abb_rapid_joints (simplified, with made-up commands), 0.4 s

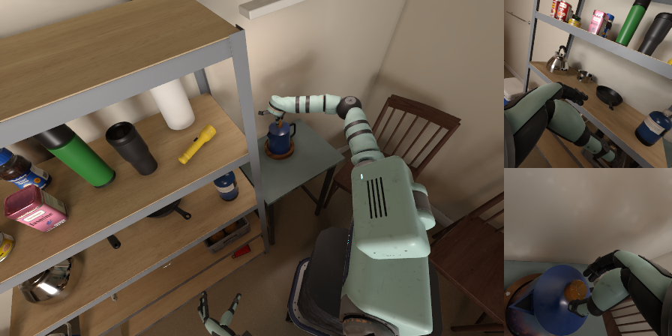R joints 69 92 -65 84 -151 108 -117, 488 -591 216, -1 0 -100, 7 -100 0, 44, tips 13 11 105, 18 67 105, 3 68 106. L joints -52 101 52 137 35 -11 144, 417 238 312, 27 -88 -39, -95 -31 2, 81, tips 13 10 103, 18 -89 104, 3 -89 105. Torso joints 231. Base. Camera 243 260 1023, 28 -53 -80, -93 -34 -10
T_ROB_R: MoveAbsJ [69.4,91.7,-64.9,84.4,-151.1,107.7,-116.6], v10, fine, tool0;
T_ROB_R: g_MoveTo 44.0;
T_ROB_R: Set_thumb [12.6,10.8,104.6];
T_ROB_R: Set_index [17.7,67.2,105.5];
T_ROB_R: Set_middle [3.4,67.6,105.7];
T_ROB_L: MoveAbsJ [-51.9,100.6,52.0,137.1,35.4,-11.3,144.2], v10, fine, tool0;
T_ROB_L: g_MoveTo 80.6;
T_ROB_L: Set_thumb [12.7,10.3,103.3];
T_ROB_L: Set_index [17.8,-89.0,104.3];
T_ROB_L: Set_middle [3.4,-89.5,105.3];
Set_torso [231.1];
Set_base [0.0,0.0,0.0];

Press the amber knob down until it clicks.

T_ROB_R: MoveAbsJ [67.6,91.1,-64.9,84.5,-150.8,105.7,-114.4], v40, fine, tool0;
T_ROB_R: g_MoveTo 43.9;
T_ROB_R: Set_thumb [12.8,10.4,104.6];
T_ROB_R: Set_index [17.7,66.8,105.9];
T_ROB_R: Set_middle [3.4,68.2,105.5];
T_ROB_L: MoveAbsJ [-51.9,100.6,52.0,137.1,35.4,-11.3,144.3], v10, fine, tool0;
